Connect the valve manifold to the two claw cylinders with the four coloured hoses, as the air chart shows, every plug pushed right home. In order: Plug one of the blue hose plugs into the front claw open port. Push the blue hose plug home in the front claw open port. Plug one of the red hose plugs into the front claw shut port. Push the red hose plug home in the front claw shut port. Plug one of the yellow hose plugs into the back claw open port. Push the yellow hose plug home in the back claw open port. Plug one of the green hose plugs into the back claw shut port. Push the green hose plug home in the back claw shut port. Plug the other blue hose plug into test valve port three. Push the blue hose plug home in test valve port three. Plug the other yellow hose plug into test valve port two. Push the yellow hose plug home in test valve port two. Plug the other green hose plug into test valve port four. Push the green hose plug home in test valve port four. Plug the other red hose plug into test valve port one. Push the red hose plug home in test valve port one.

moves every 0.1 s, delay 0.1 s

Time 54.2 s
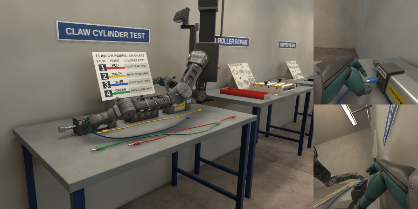C512 R510562688511542410429440464096t515488623i521606624m504606625r487607622e595593777 L418594527444573539572520566017t515475624i515431625m506456574r490460566e533557579

hold
hold
Lt500496500i500503500
Li500503500
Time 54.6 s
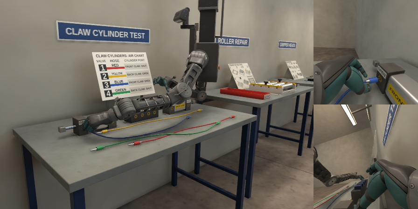C512 R510562688511542410429440464096t515488623i521606624m504606625r487607622e595593777 L418594528444573539572520566011t515471624i515433625m506456574r490460566e533557579

Lt500497500i500503500
Lt500496500i500503500
Lt500496500i500503500
Lt500496500i500504500
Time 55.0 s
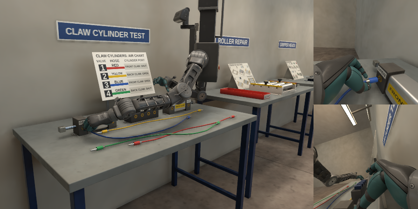C512 R510562688511542410429440464096t515488623i521606624m504606625r487607622e595593777 L418594528444573539572520566006t515467624i515437625m506456574r490460566e533557579

Lt500496500i500504500
Lt500501500i500504500
Li500504500
Li500504500
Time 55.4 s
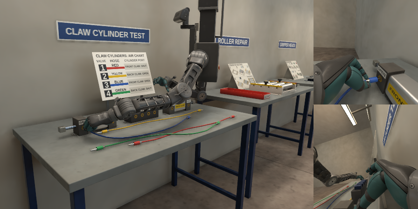C512 R510562688511542410429440464096t515488623i521606624m504606625r487607622e595593777 L418594528444573539572520566001t515465625i516442625m506456574r490460566e533557579

Li501504500
Lt500499500i500501500
Lt501490497i502508497m500500499r500500499
Lt502482494i503516493m500500497r500500497
Lt502477491i504521490
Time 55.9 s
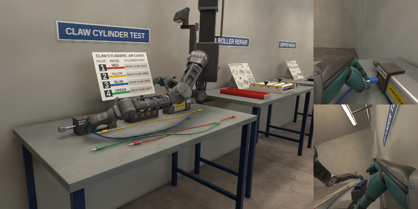C512 R510562688511542410429440464096t515488623i521606624m504606625r487607622e595593777 L418594527444573539572520566000t515465624i516444625m506456574r490460566e533557579

L499499501m500500497r500500497
L497499504m500500497r500500497
L495499506m500500497
L493500508500500500500m500500497r500500497
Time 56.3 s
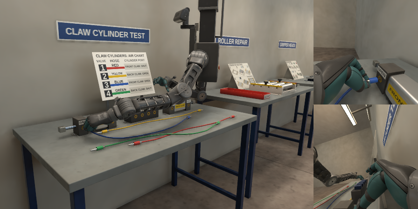C512 R510562688511542410429440464096t515488623i521606624m504606625r487607622e595593777 L417594528444573539572520566000t514463624i516445625m506456570r490460562e533557579

L493500509m500500497r500499497
hold
Li504520491m500500497r500499497
hold
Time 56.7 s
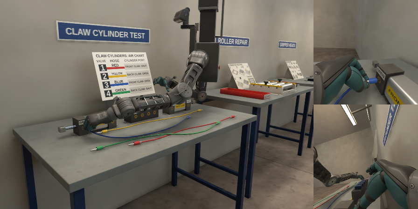C512 R510562687511541410429440464096t515488623i521606624m504606625r487607622e595593777 L417593528444573538572520567000t512463624i516446625m506456567r490459558e533558579

hold
L493501509m500499498r500499499
L491502511
L490502512
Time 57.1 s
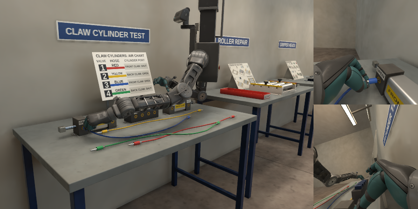C512 R511562687511541410429440464096t515488623i521606624m504606625r487607622e595593777 L416593528444574538572520567000t512463624i516446625m506455564r490458556e533558579

L489502514t505481493i503517493r500499500
L487502516t504486496i502512496m500501500
L486502517t504492498i501506498m500501502r500500502
Lt505493498i501505498m500501503r500501503
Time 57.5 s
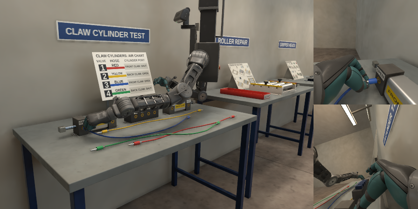C512 R511562687511541410429440464096t515488623i521606624m504606625r487607622e595593777 L416593529444574538571520567000t511464624i516446625m506455563r490457556e533558579

Lt504492498m500501504r500502504
hold
hold
L497502505i501506499m500500502r500500502
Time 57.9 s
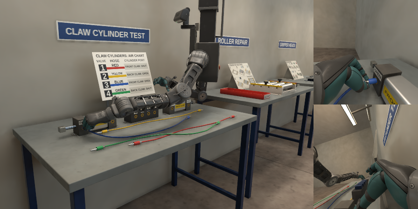C512 R511562687511541410429440464096t515488623i521606624m504606625r487607622e595593777 L414593530444574538572520567000t512465624i516446624m506456568r490459560e532558580

L501503500i501505499
L501503499t503496499i500501500m500500502r500500502
Lt502504500i499492500m500501503r500501503
Lt502509500i499486500m500501504r500501504
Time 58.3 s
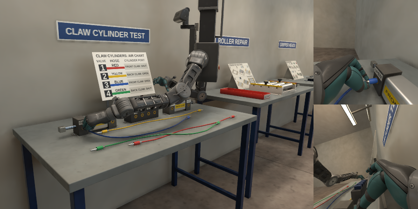C512 R510562688511542410429440464096t515488623i521606624m504606625r487607622e595593777 L415593530444573539572520566000t513465624i516446625m506456570r490459562e532558580

Lt502510500i499486500
Lt501507500m500500502
Li499497500m500499501
hold
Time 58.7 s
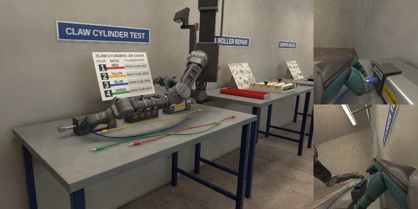C512 R510562688511542410429440464096t515488623i521606624m504606625r487607622e595593777 L415594530444573539572520566016t515475624i515431625m506457574r490460566e532558580

hold
hold
L503494497501497499500
L507488495503495497500
L513484492505492496500e521494486
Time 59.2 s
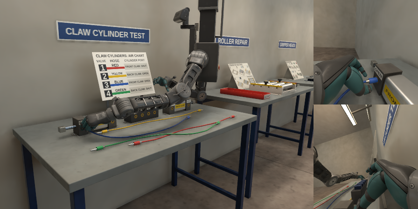C512 R510562688511542410429440464096t515488623i521606624m504606625r487607622e595593777 L416592529444573538570518569017t515475624i515431625m506456574r490460566e534557578

L518483491507490496500e527493484
L524484492508488496500e530496486
L527486492508486496500
L530489493509484496500
